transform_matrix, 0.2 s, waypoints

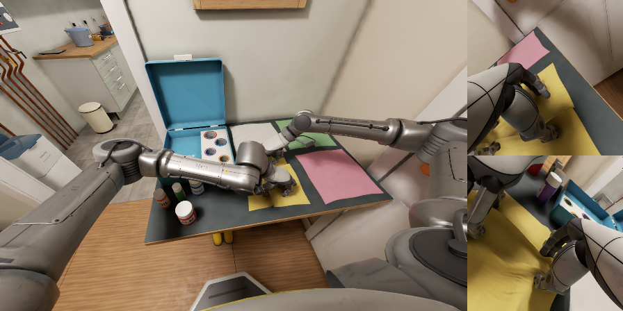R 544 -257 15, 1 1 -100, 4 100 1, 39, tips 14 24 133, 25 77 134, 6 81 134, -11 83 132. L 399 -235 16, 0 -1 -100, 3 100 -1, 64, tips 12 -11 134, 25 -81 136, 7 -101 135, -11 -78 131. Base. Head -12 46. Camera 133 -19 537, 68 -14 -72, -20 -98 0
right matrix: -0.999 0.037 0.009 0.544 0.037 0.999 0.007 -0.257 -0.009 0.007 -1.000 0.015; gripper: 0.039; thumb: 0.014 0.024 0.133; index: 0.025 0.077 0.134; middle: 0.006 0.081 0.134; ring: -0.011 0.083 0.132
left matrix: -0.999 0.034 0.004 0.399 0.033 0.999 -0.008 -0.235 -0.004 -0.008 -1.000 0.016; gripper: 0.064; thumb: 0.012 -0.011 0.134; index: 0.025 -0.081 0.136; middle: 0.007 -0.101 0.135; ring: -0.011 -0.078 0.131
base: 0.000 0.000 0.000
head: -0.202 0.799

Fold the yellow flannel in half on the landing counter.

right matrix: -0.999 0.037 0.005 0.543 0.037 0.999 0.018 -0.255 -0.004 0.019 -1.000 0.011; gripper: 0.015; thumb: 0.015 0.042 0.130; index: 0.024 0.069 0.133; middle: 0.006 0.074 0.134; ring: -0.011 0.075 0.132
left matrix: -0.999 0.034 0.002 0.399 0.034 0.999 -0.008 -0.233 -0.002 -0.007 -1.000 0.012; gripper: 0.039; thumb: 0.014 -0.032 0.132; index: 0.024 -0.072 0.134; middle: 0.007 -0.094 0.135; ring: -0.011 -0.085 0.131
